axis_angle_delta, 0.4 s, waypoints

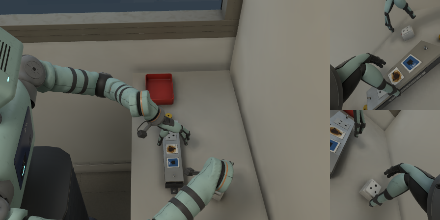R 660 -34 75, -1 0 -100, 59 81 -1, 76, tips 13 -5 105, 18 83 106, 3 84 106. L 530 125 71, 2 -3 -100, -100 2 -2, 76, tips 13 5 105, 18 -84 106, 3 -83 105. Base. Camera 445 -576 1011, 6 67 -74, 100 -8 1

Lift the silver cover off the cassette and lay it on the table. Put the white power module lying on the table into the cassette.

right position: -0.1 0.0 0.1; rotation: -0.02 -0.97 0.25 0.6; gripper: 7.6; thumb: 0.0 0.0 0.0; index: 0.0 0.0 0.0; middle: 0.0 0.0 0.0
left position: -0.2 -1.0 0.0; rotation: 0.88 0.47 -0.03 2.2; gripper: 7.6; thumb: 0.0 0.0 0.0; index: 0.0 0.0 0.0; middle: 0.0 0.0 0.0
base: 0.0 0.0 0.0
